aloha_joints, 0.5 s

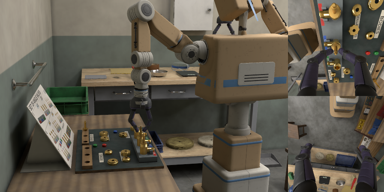R joints 156 -13 -146 64 -62 86 63, 393 -114 452, 0 0 -100, 0 100 0, 126, tips 0 -74 146, 0 74 147. L joints 5 133 -119 132 17 3 -28, -68 533 113, 0 0 -100, 15 99 0, 13, tips 0 15 146, 0 -15 147. Torso joints 517. Base. Camera -1484 967 609, 93 -29 -23, -30 -95 1
[0.083, 2.315, -2.070, 2.306, 0.301, 0.047, -0.481, 0.11, 0.000, 0.015, 0.146, 0.000, -0.015, 0.147, 2.715, -0.227, -2.554, 1.117, -1.087, 1.493, 1.107, 1.00, 0.000, -0.074, 0.146, 0.000, 0.074, 0.147, 0.517, 0.000, 0.000, 0.000]

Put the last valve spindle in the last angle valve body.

[0.048, 2.392, -2.049, 2.329, 0.295, 0.105, -0.477, 0.21, 0.000, 0.021, 0.146, 0.000, -0.021, 0.147, 2.714, -0.226, -2.554, 1.118, -1.087, 1.492, 1.107, 1.00, 0.000, -0.074, 0.146, 0.000, 0.074, 0.147, 0.517, 0.000, 0.000, 0.000]
